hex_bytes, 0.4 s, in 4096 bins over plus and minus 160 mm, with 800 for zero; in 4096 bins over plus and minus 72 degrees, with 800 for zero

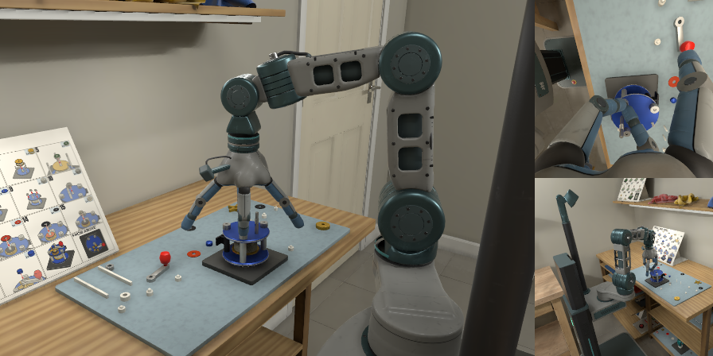R -38 393 851, 0 100 0, -9 0 100, 0, tips 0 -8 158, 111 0 148, 0 9 158, -111 0 149. Base. Camera 507, 1 32 95, 100 -2 0

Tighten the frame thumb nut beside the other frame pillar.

8017FC7F480080091DFF780071986088A8007A480091C89B771800794800800800
